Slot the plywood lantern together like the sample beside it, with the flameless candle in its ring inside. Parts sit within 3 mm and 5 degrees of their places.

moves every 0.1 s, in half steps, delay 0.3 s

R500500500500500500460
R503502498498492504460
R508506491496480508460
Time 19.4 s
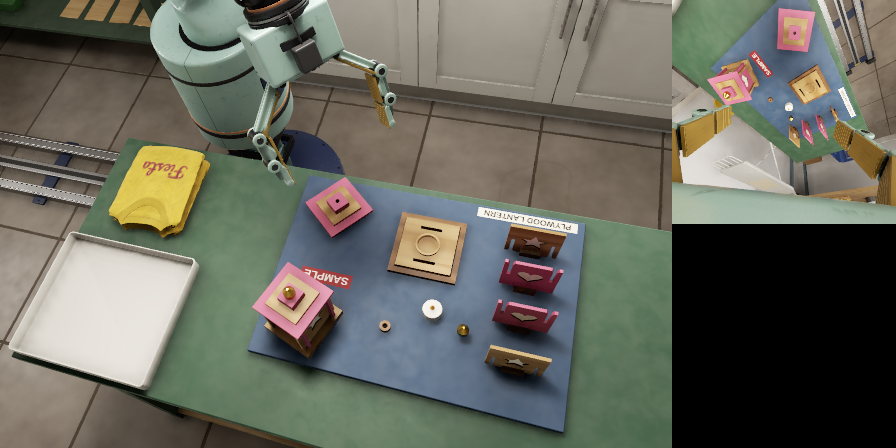C561 R477691384524590464585498552176e415532488

R515510484494466515460
R519514476490450520460
R524518472488440524460
R526520471488436524460
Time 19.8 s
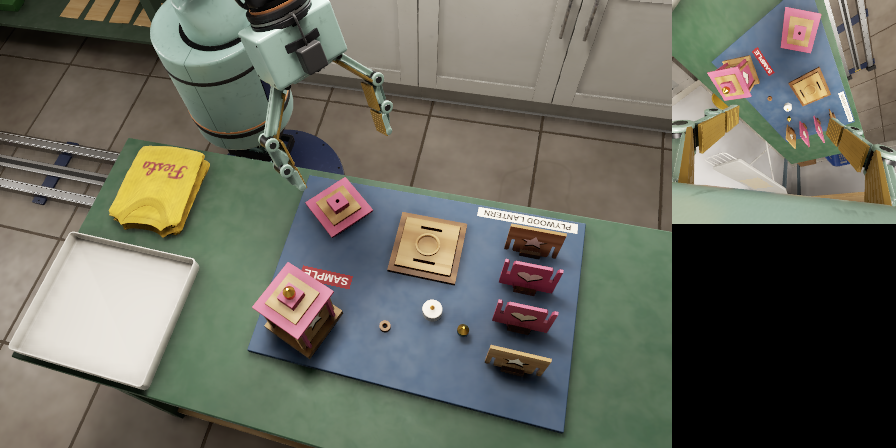C561 R478691383524590464580503560149e416532487

R526518471487434522460
R524518472487434522460
R526518471487434522500
R528518471484434522500
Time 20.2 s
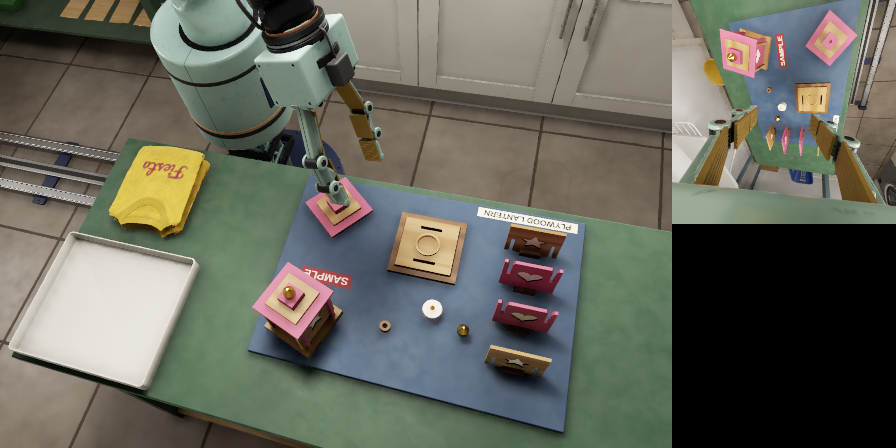C561 R483695377523592467544520588091e421535479

R526518471484434522500
R526518471486434521500
R524518469486434521500
R524518469484434519500
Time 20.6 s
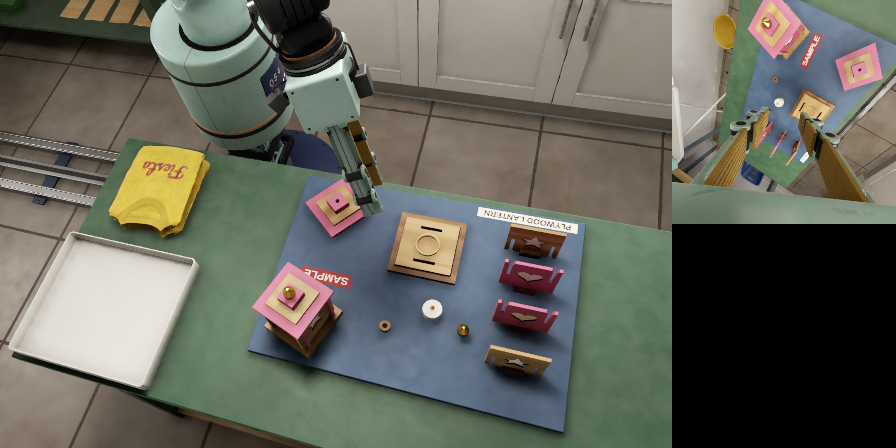C561 R489699371522593469493533594059e426538471

R524518472484432519500
R526520471486432518500
R526520471486434518500
R526518471484434519500
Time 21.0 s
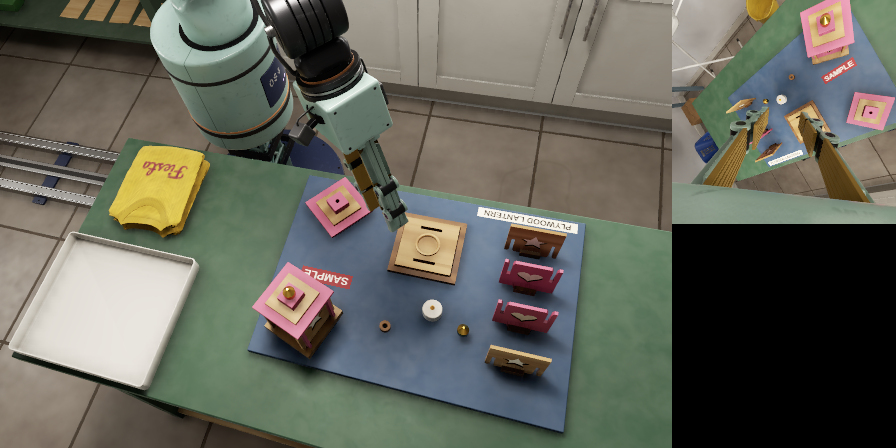C561 R494703365522593471444536575059e431542463

R524518472484432519500
R526518471483432518500
R526518471485434516500
R527518472485434516500
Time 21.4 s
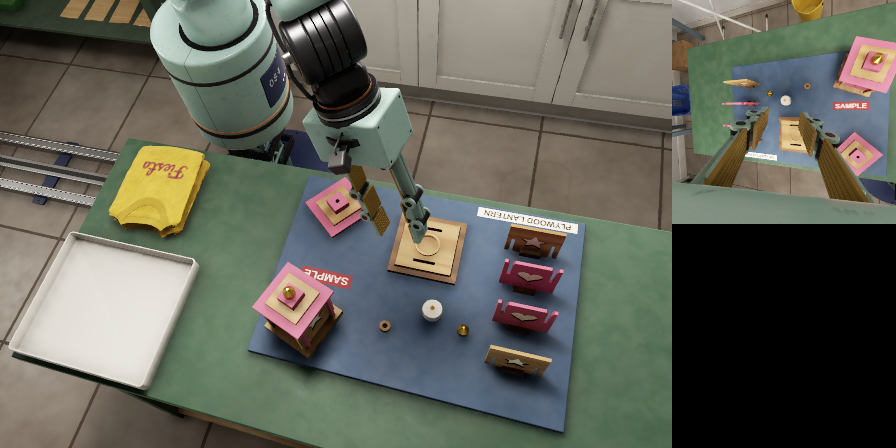C561 R499707359522594473411531534059e436546455

R526518471483432518500
R524520469483432518500
R524516472484436515500
R524516475485440514500
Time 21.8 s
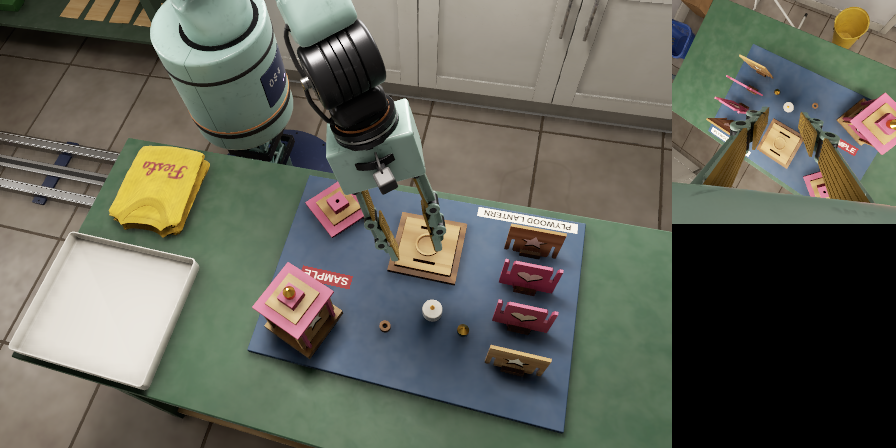C561 R505711352523594475403519484059e440550449

R519512478488450511500
R514510485490464507500
R507506490494480505500
R505502496496492501500
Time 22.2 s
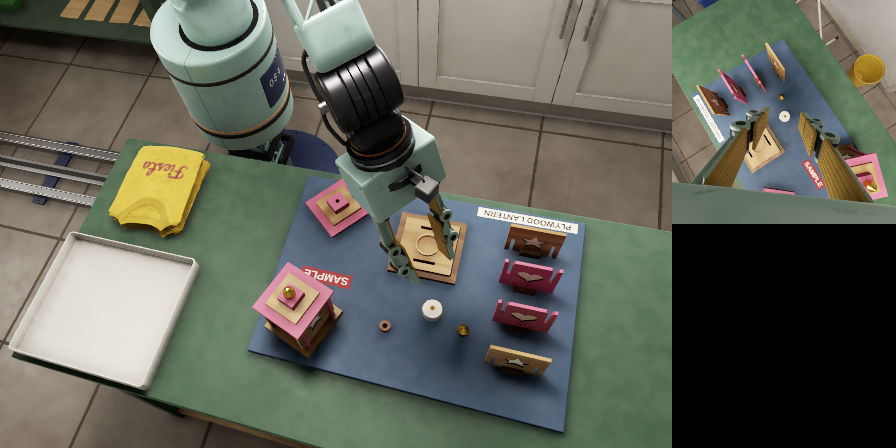C561 R510714347523594476420504440059e445555442

hold
R498500501
hold
hold
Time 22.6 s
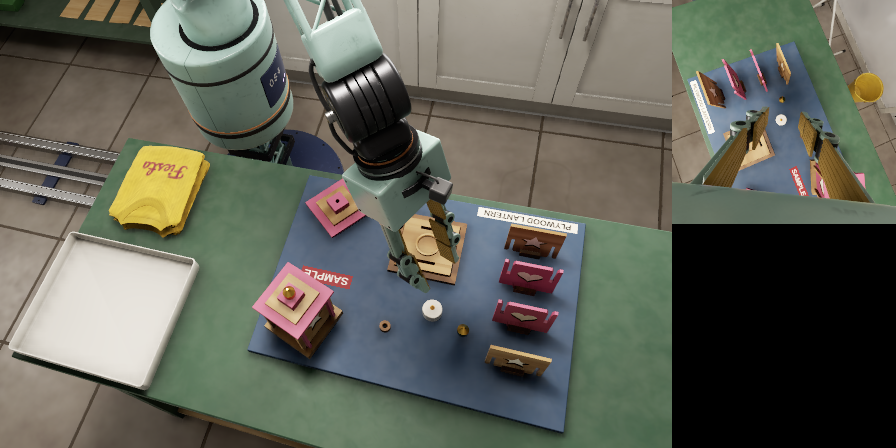C561 R512716345523594476429500430059e446557440

hold
R500508500e500508500
R500520500e500522500
R500534500e500536500
R500544500e500544497
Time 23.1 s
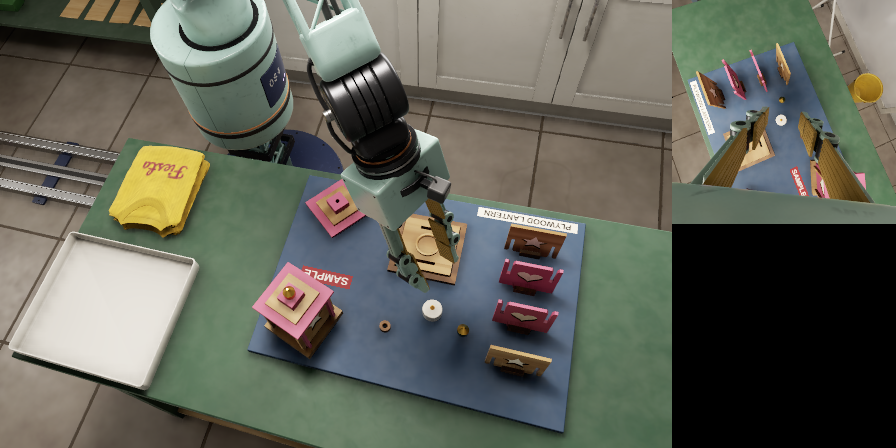C561 R511716345524594475429500430059e446557440

R500554500e504548495
R500554500e504548495
R500544500e500544497
R500540500e500542500
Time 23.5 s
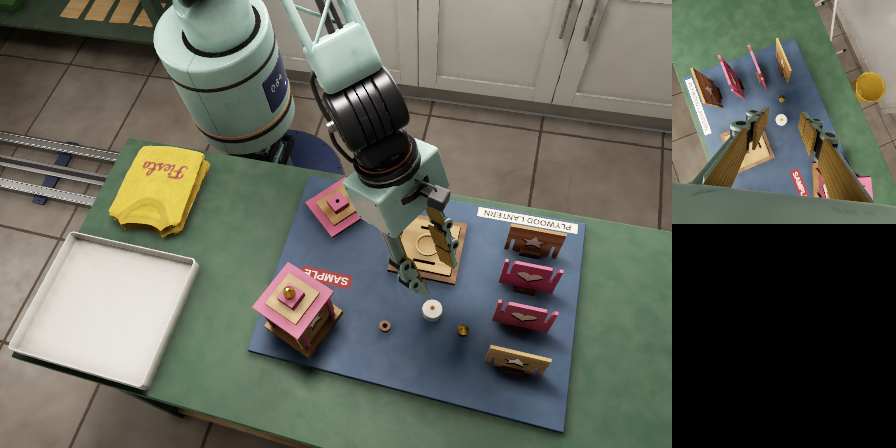C561 R511722345524594476429500430059e446563440

R500540500e500542500
R500542500e500542500
R500540500e500542500
R500540500e500542500
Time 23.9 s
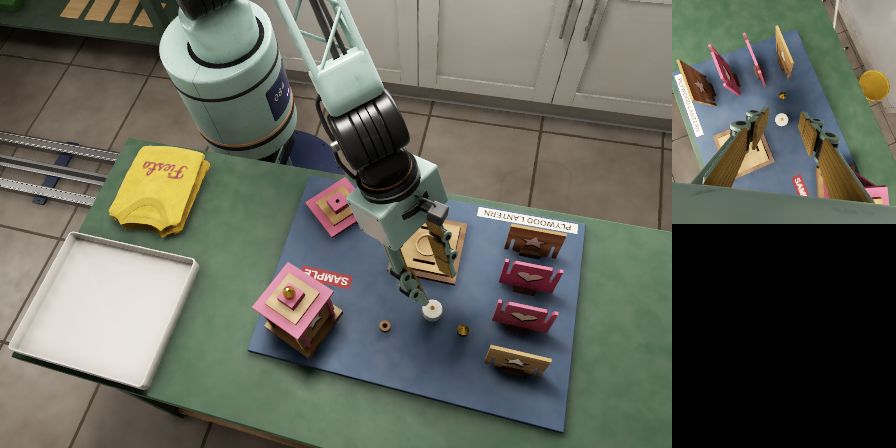C561 R511733345524594476429500430059e446573439

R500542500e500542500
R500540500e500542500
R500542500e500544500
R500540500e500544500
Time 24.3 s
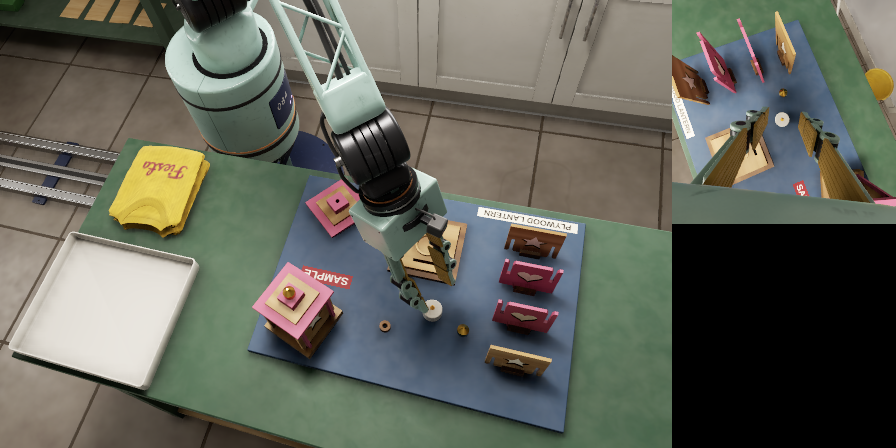C561 R511742345524594476429500430059e446582439

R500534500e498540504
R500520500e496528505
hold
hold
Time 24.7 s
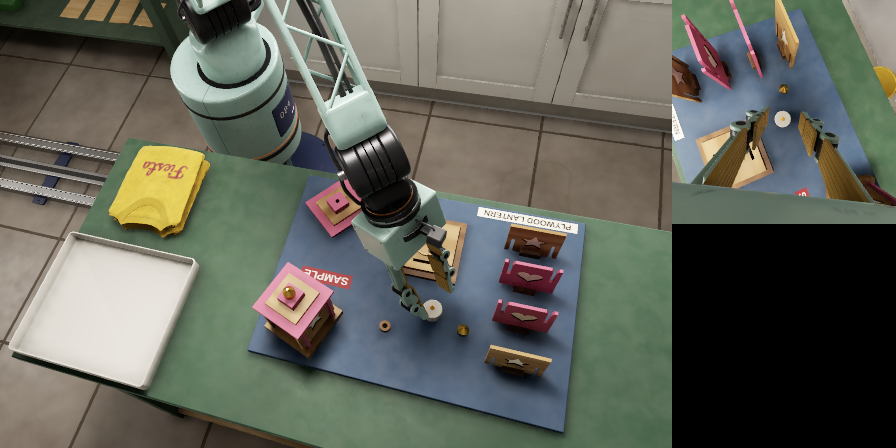C561 R511750345524594476429500430059e446591440

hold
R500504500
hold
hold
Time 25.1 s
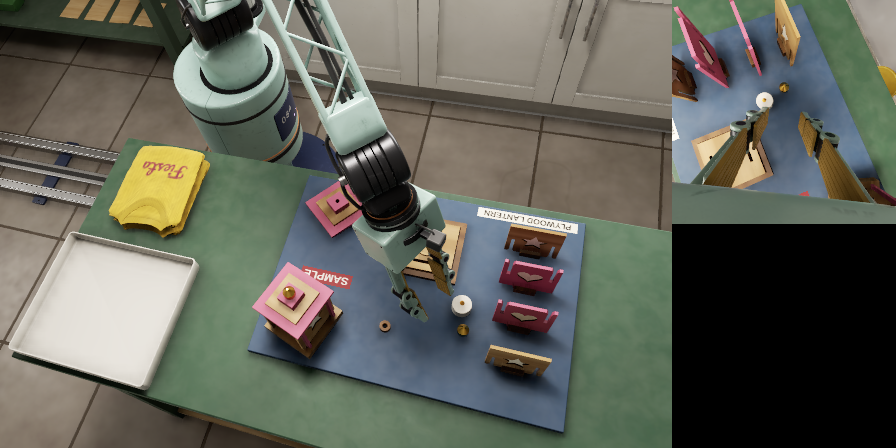C561 R511753345524594475429500430059e446594441

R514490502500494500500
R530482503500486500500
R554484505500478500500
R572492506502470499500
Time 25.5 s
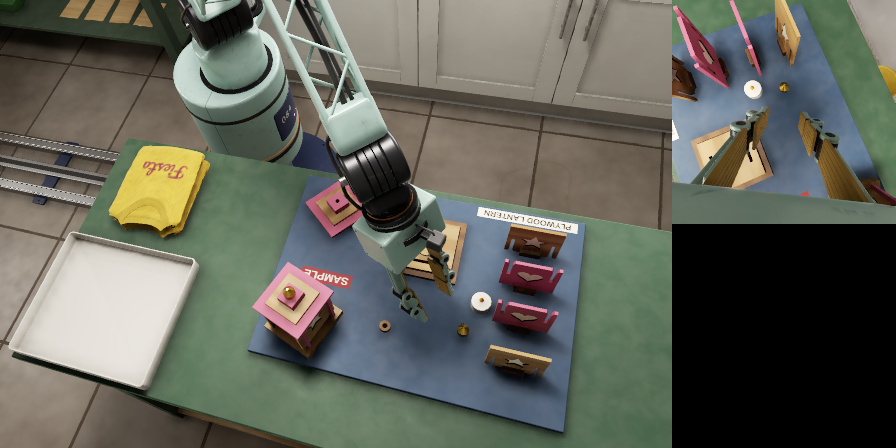C561 R511753345524594475429500430059e446594440

R580502507502466499500
R572508506500468497500
R558516504500476497500
R538516504500484497500
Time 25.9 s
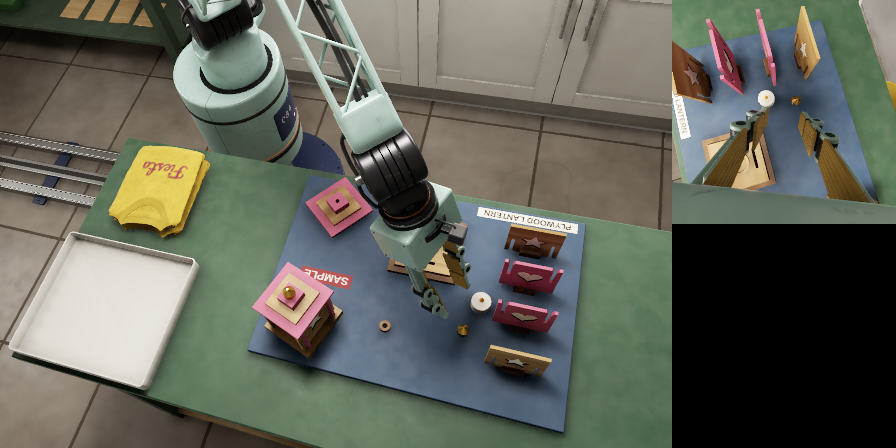C561 R522750346527594480440500420059e449596440

R520512503
R506504501
R500500500499498498500
hold
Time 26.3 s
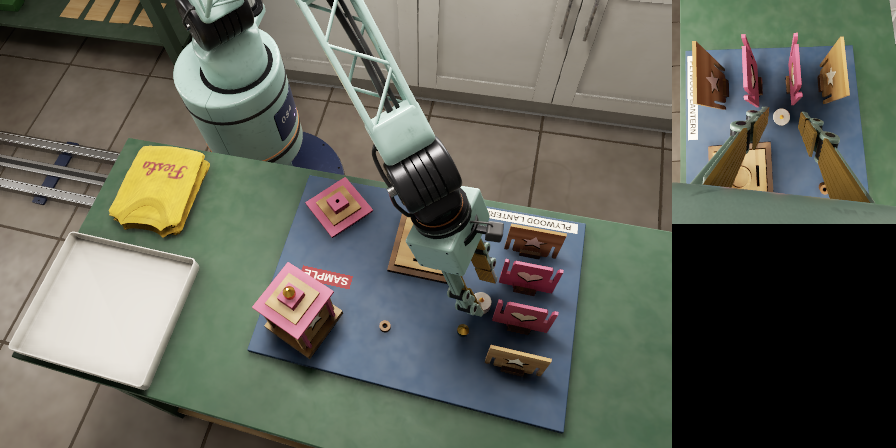C561 R534752347530594486456500410059e456600436

hold
R500516500
R500532500499502498500
R502544499
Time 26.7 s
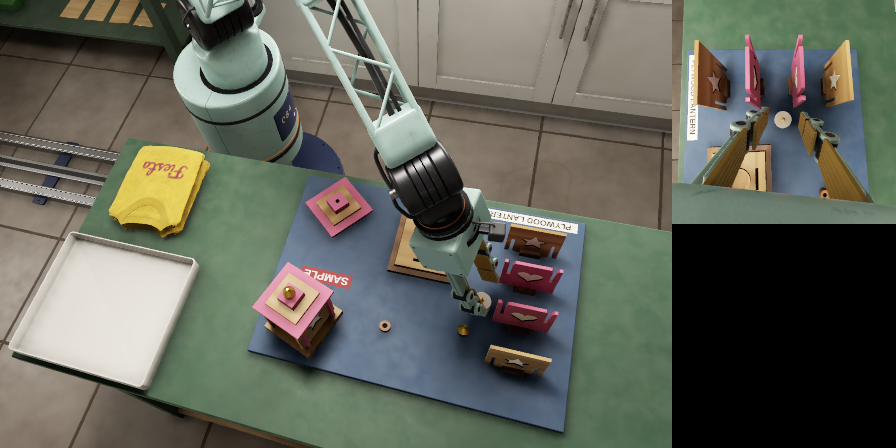C561 R535753347531594486457500410059e456601436

R500542500
R500532500
R500518500
R500508500
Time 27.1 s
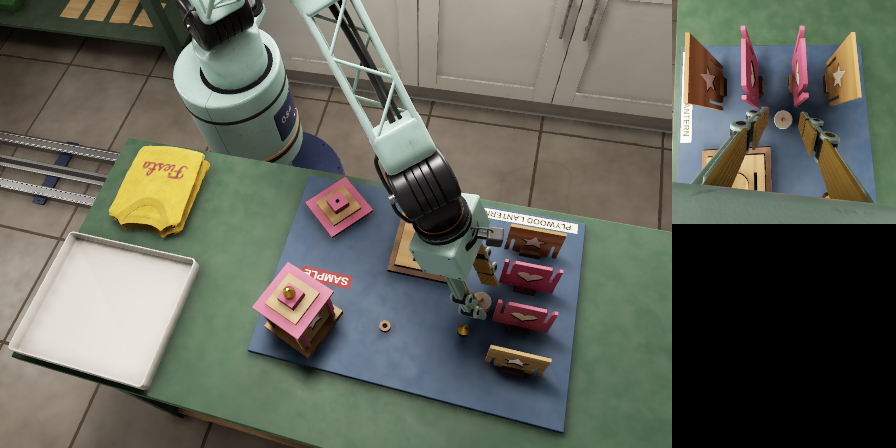C561 R535758347531594485456500410059e457603434

R500504500
hold
R498500501500500500473
hold
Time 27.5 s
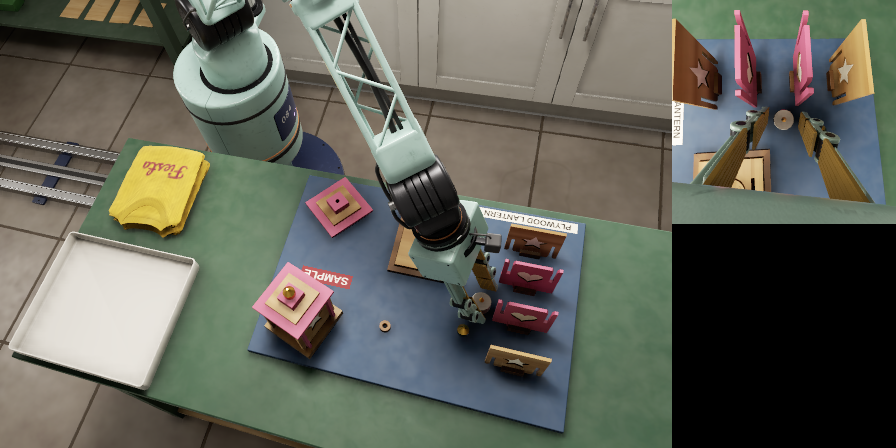C561 R535763347531594485456500410059e459605432

R500500500
hold
hold
hold
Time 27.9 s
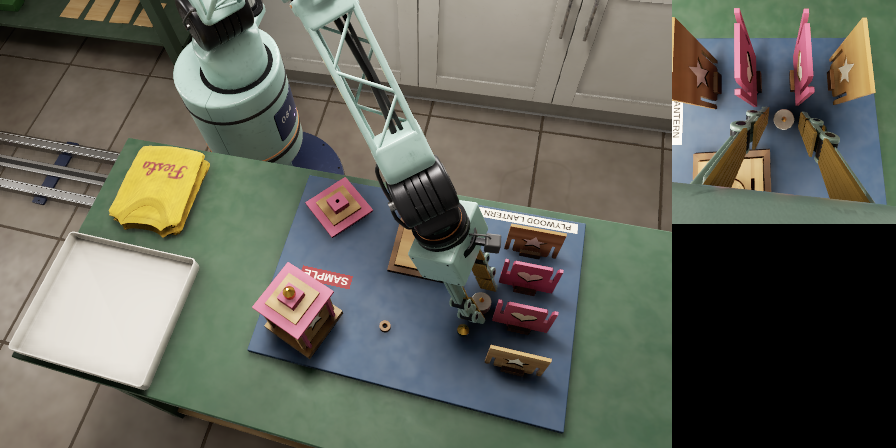C561 R535763347531594485456500410059e459605432

R500498500
R498480501
R493460508
R480446527500504500500
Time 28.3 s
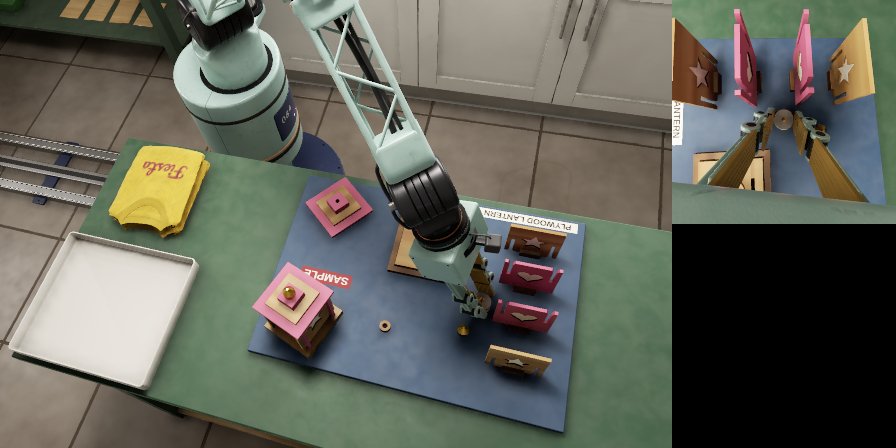C561 R535763347531594485456500410037e459605432

R466448548502508499500
R452458569501510502500
R443474580502512503500
R440490587502514503500
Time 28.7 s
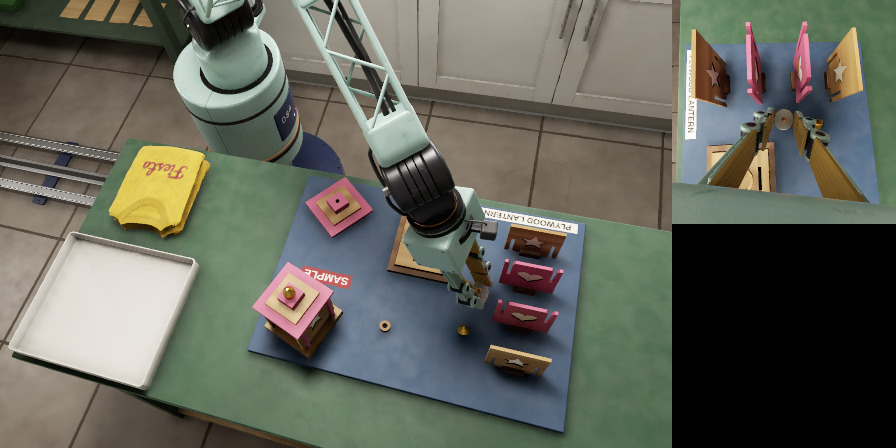C561 R532755351531594484455500411037e455600436

R439502586504514502500
R446514578504512502500
R455522564504508502500
R473528540505504504500
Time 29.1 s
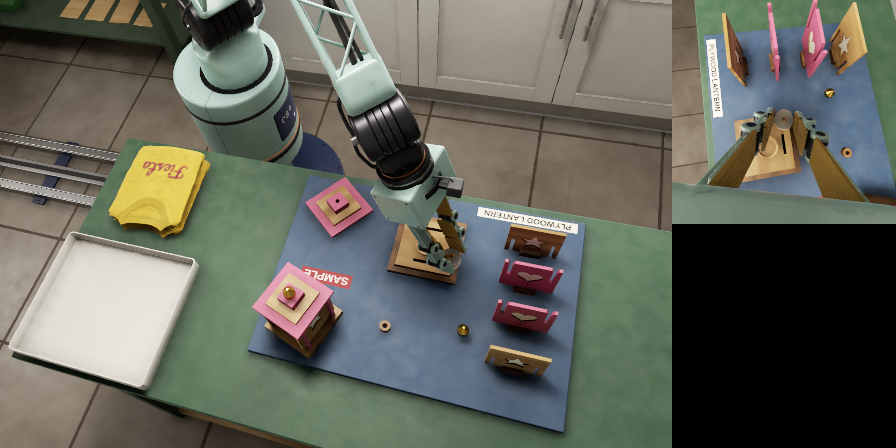C561 R520750368530593480446499416037e447589451

R488526517
R498518504502500503500
hold
R500500500
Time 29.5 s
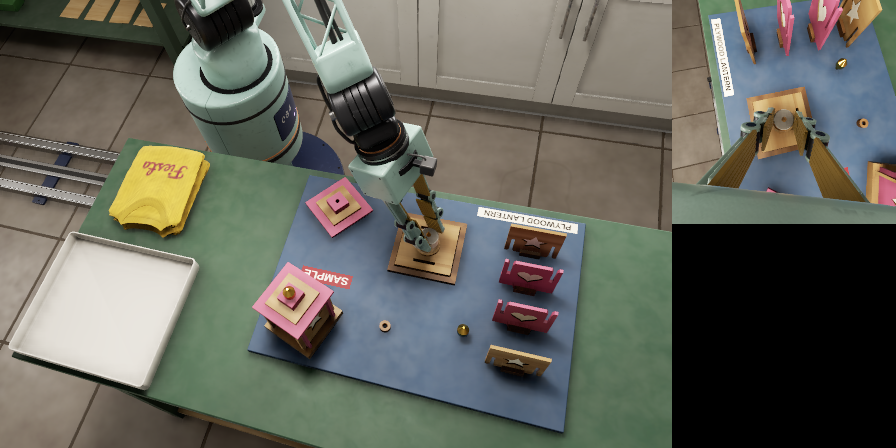C561 R512754379529593479442500419037e443584458

hold
R500502500
R500506500
R500512500500500497500
R500514497
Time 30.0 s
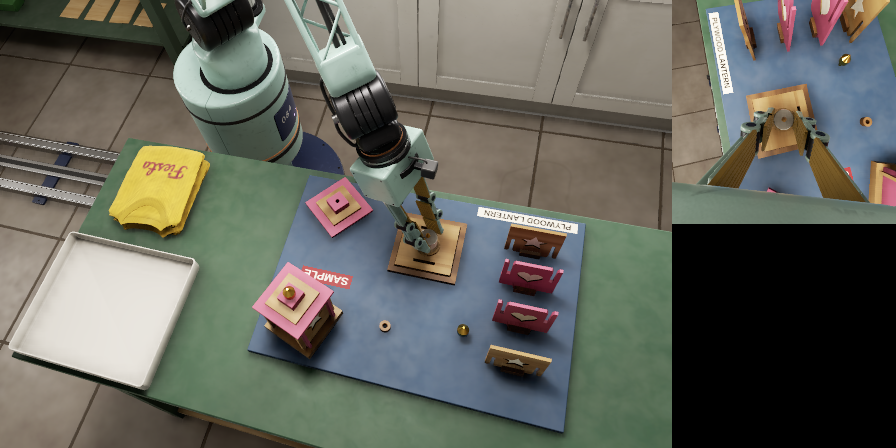C561 R512756379528594480442500419037e444585457

R499514498
R500512500
R500510500
hold
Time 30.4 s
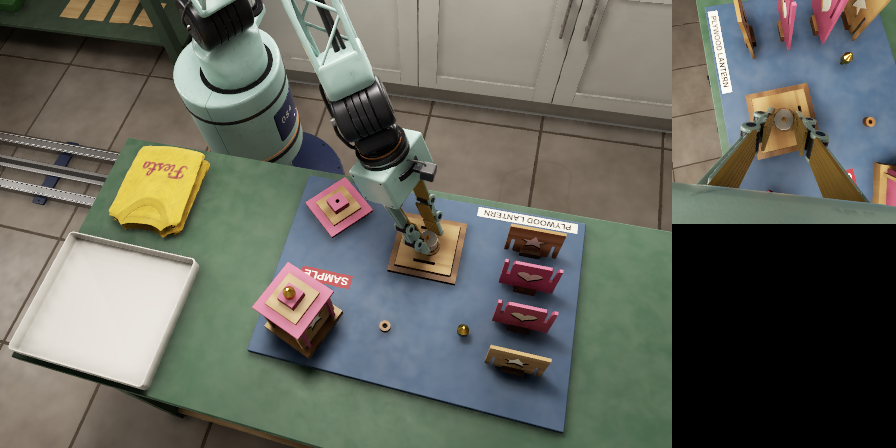C561 R512758379529594480442501419037e444586455

hold
R500500500500500500500
hold
hold
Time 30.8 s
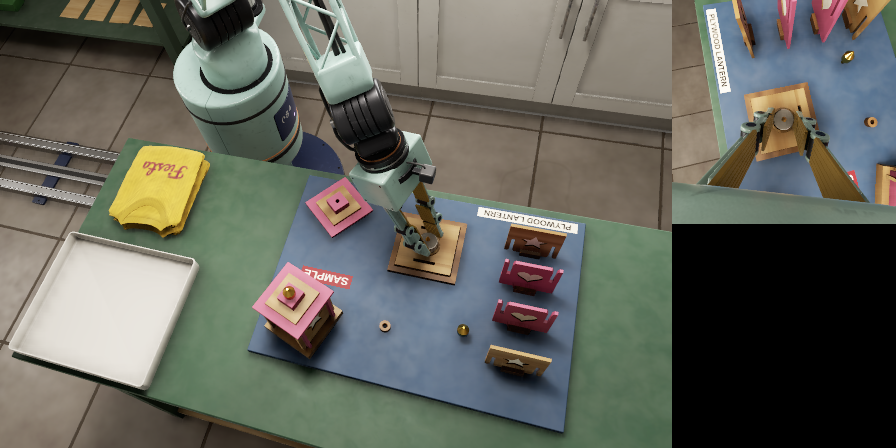C561 R512759379529593480442500419037e445586454

hold
R500500500500500500517
hold
hold
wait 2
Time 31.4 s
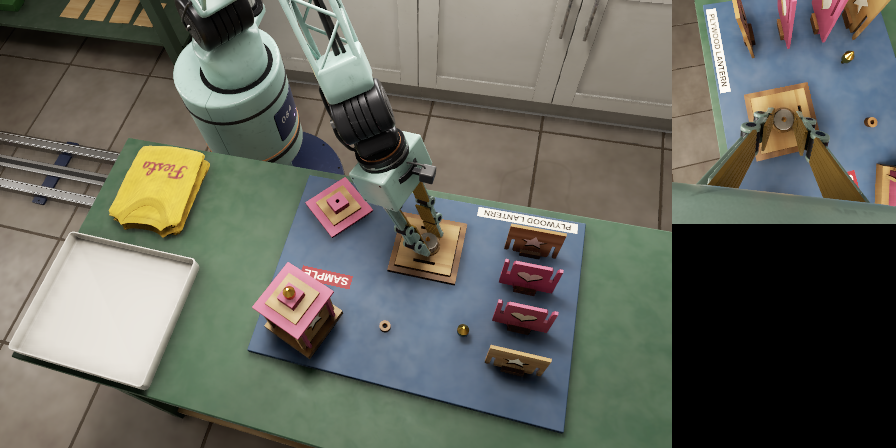C561 R512759379529593480442501419037e445586454

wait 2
R500486500
R503466498
R520444490500496500500
R540430477500492500472
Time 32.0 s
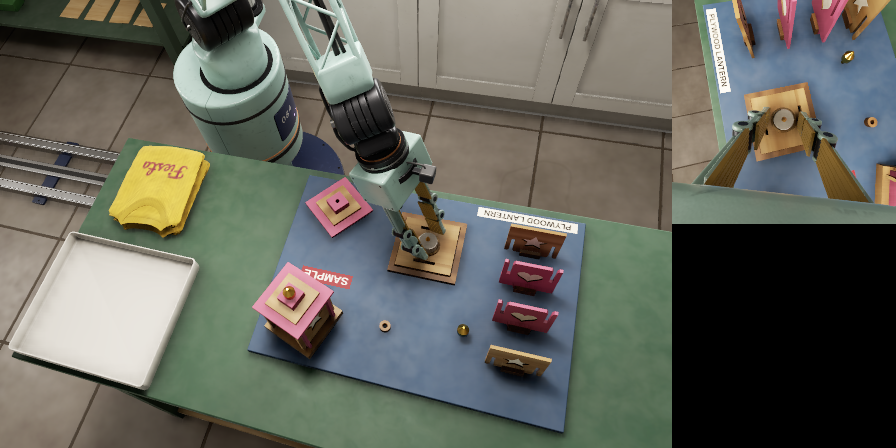C561 R512759379529593480442501419054e445586454

R559430466501486502500
R573436458500484500500
R585446454500482500500
R588452454499480498500
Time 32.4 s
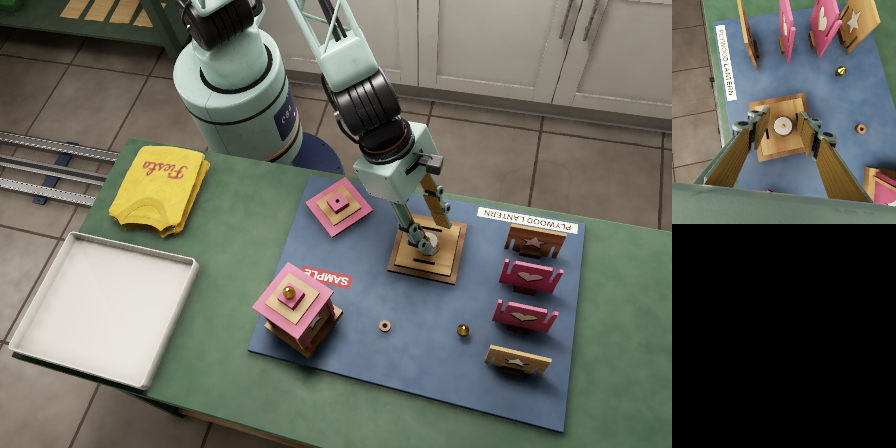C561 R516749377530593480444500417053e443584459

R590460450499480498500
R592468449500480497500
R593482451499480496500
R588494451499480496500
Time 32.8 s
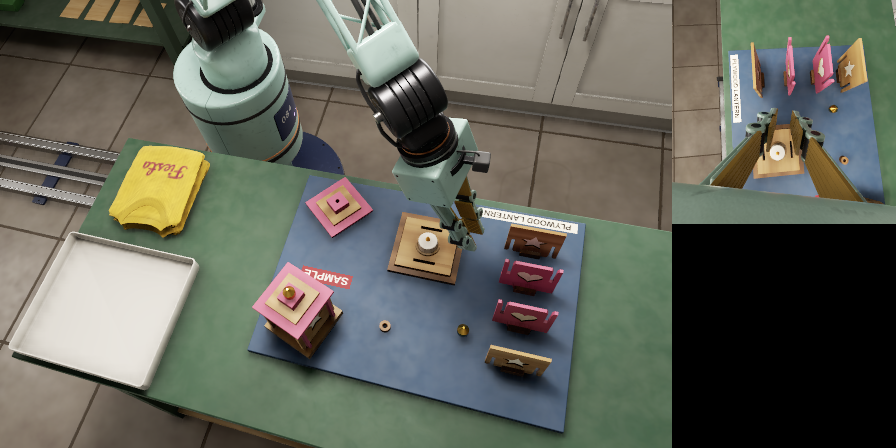C561 R532736368530594485455500411026e448587455

R568510464499484496500
R543526478496490495500
R520522490
R508510497
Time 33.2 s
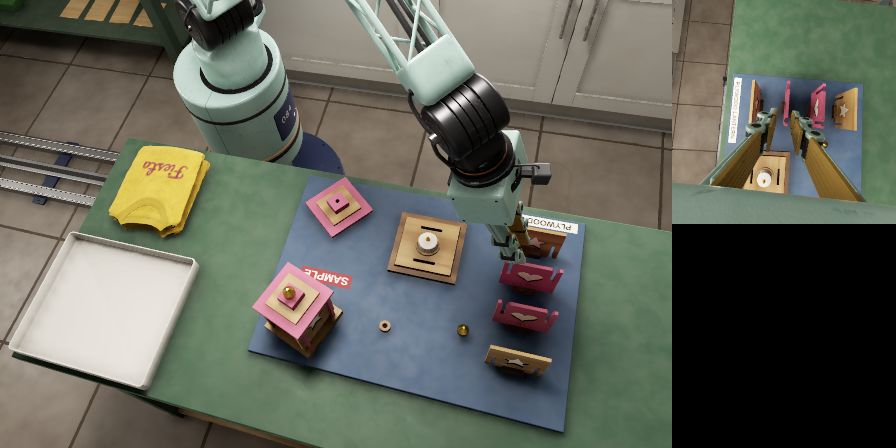C561 R551731357531595490468501405026e458596446

hold
hold
R500518500
R501536502
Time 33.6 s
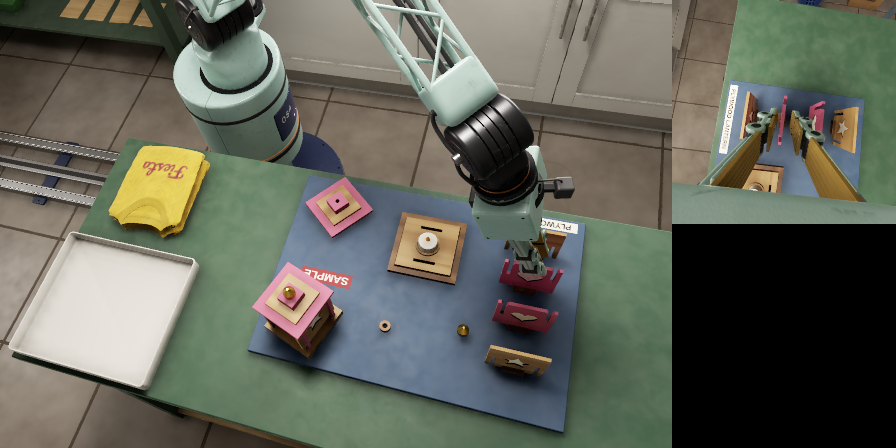C561 R557735354532594491473500404026e462600442

R503548500
R501546502
R500534500
R500522500
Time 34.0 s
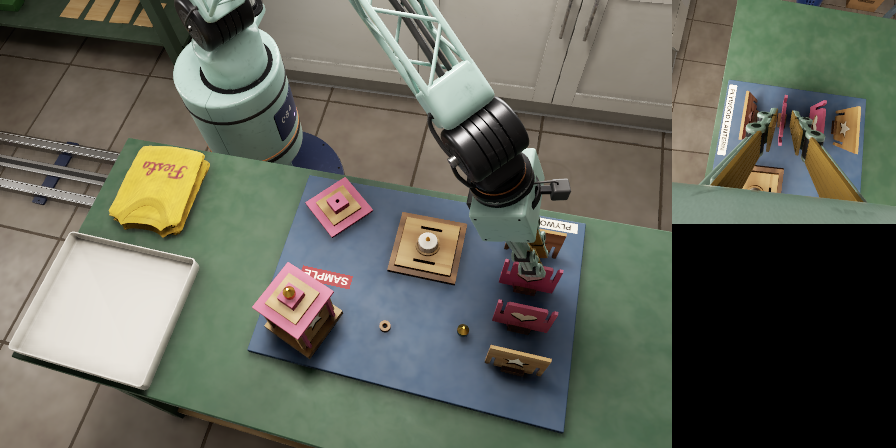C561 R557738354533594490473500404026e463601441

R500508500
hold
hold
R500498500500500500474
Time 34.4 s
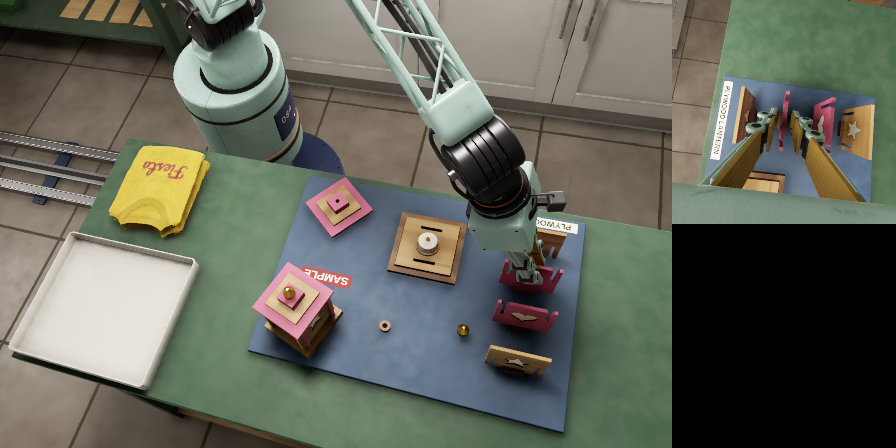C561 R557746354534594490473500404026e465603439

R500500500
hold
hold
hold
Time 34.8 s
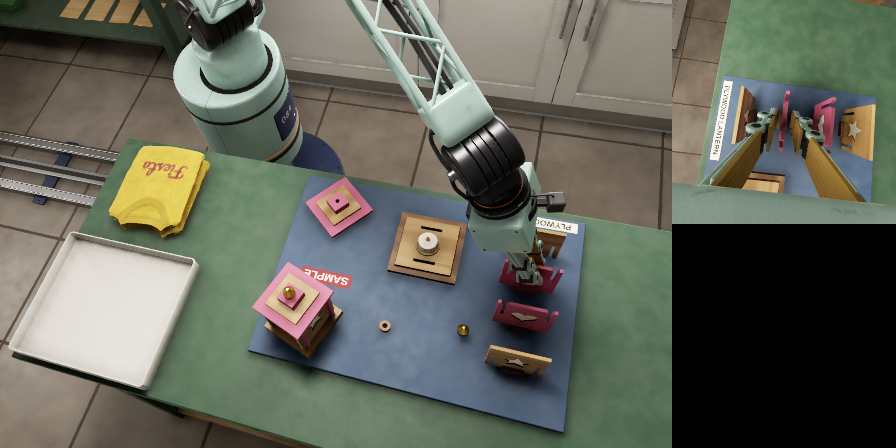C561 R557746354533594490473500404026e465603439

hold
R500488500
R498468501
R490442507
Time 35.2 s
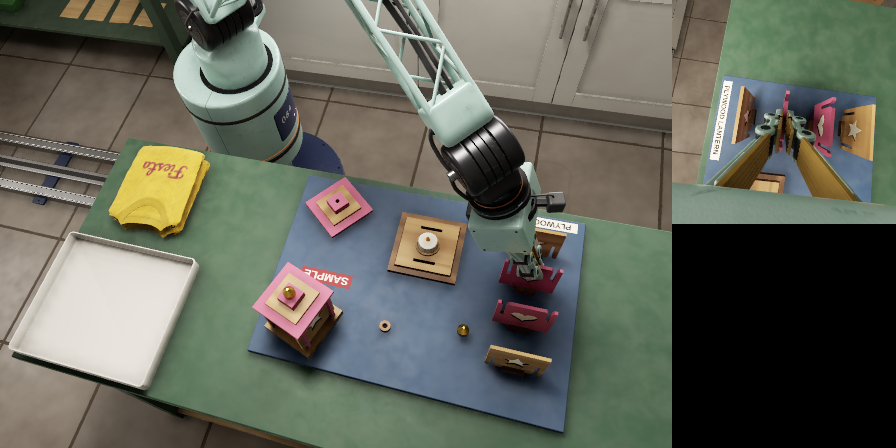C561 R557746354533594490473500404005e465603439

R476424518
R457424532
R437436550
R426460561
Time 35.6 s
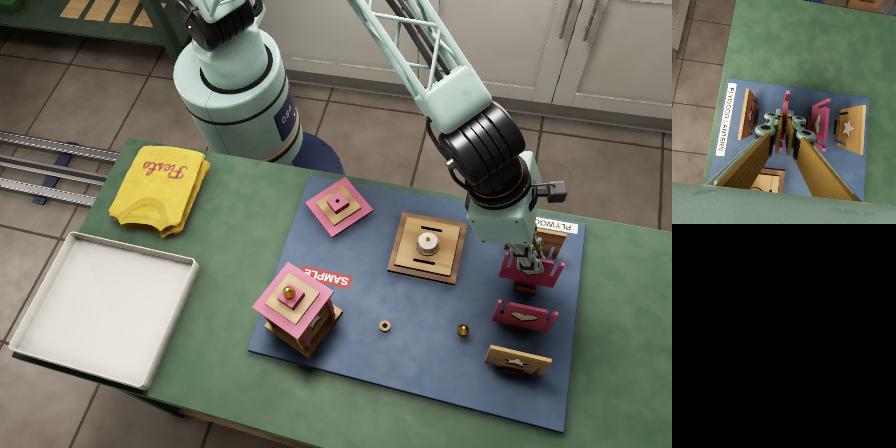C561 R556738355534594490473500404005e463601441

R418478567
R416496568
R416508568
R416520568
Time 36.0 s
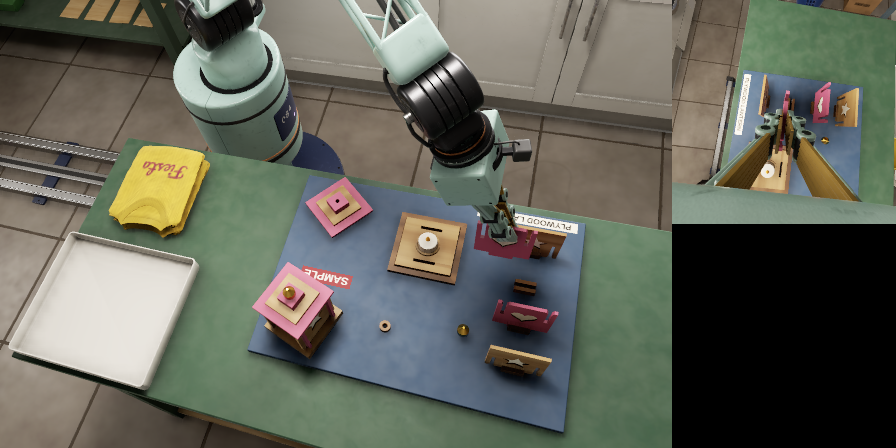C561 R542726366535593489472499404005e451589453

R416530565
R429542555
R448554541
R471556524
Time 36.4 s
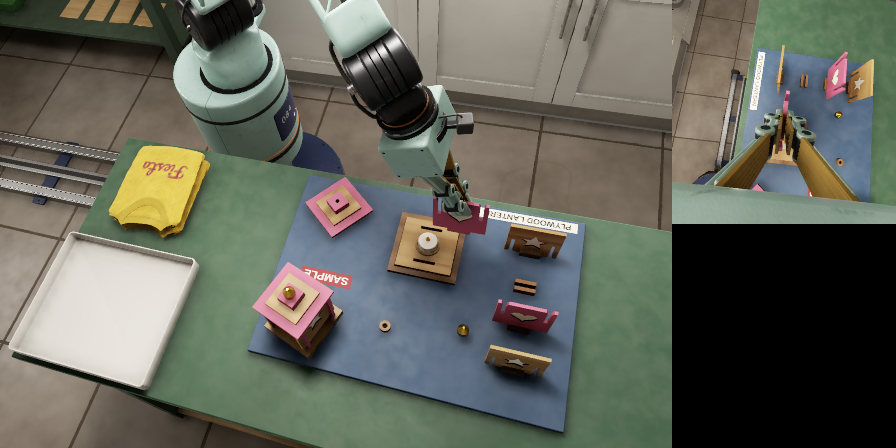C561 R524728380535593489472499404005e439580465

R488546511
R497528502
R500512500501500502500
hold
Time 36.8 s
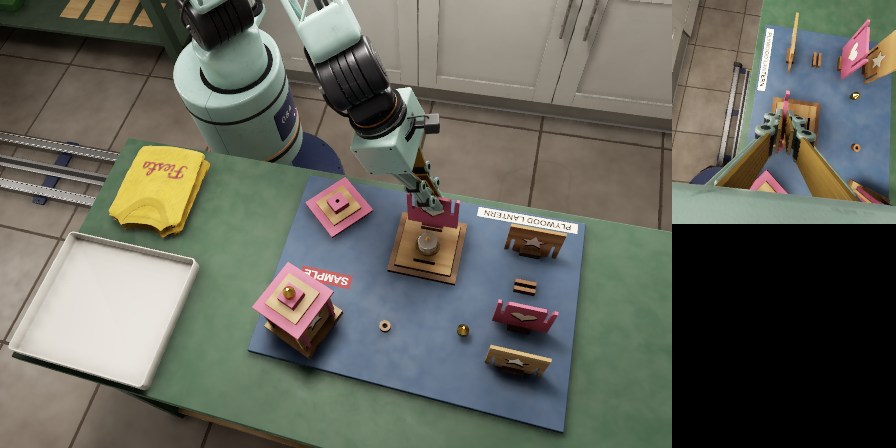C561 R515739388534593490472500404005e435578467

hold
hold
hold
R500502500
R502506499
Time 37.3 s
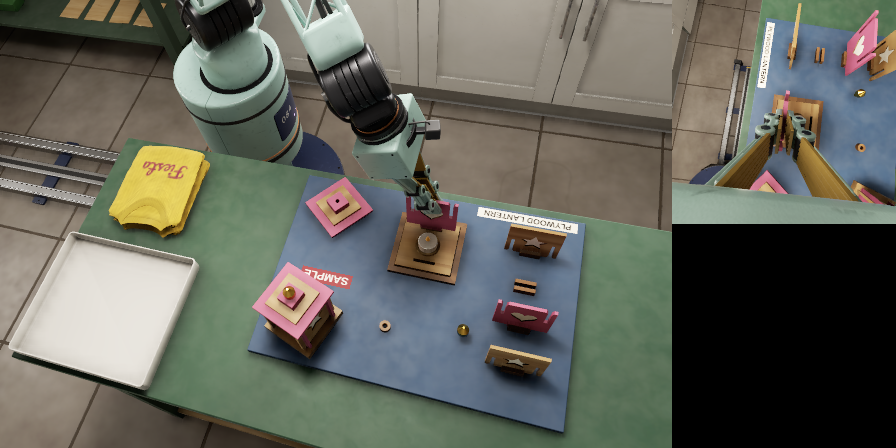C561 R514741388533594491473500404005e437580465

R503510500
R503512500
R500510500
R500510500
R500512500
